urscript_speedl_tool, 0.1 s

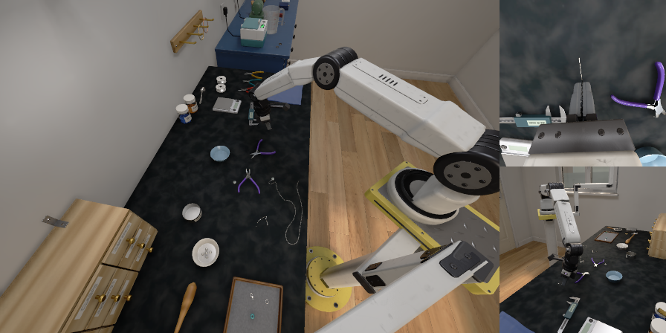R 89 634 657, 31 95 1, 3 0 -100, 1. Camera 1435, 0 83 56, 100 0 0

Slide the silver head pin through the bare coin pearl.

speedl(in_tool([-0.115, 0.237, -0.049, -0.54, 0.05, 1.55]), a=5)
rq_move(255)
